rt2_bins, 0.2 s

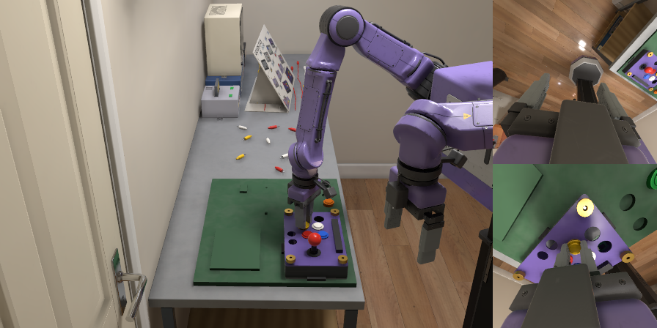R 404 -270 80, 0 0 -100, -82 -57 0, 23. L 439 242 391, 0 0 -100, 0 -100 0, 94. Base. Camera 939 897 982, -27 -83 -49, -95 32 -2

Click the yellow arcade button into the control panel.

0 128 128 124 128 128 128 254 128 128 128 128 128 128 0 128 128 128
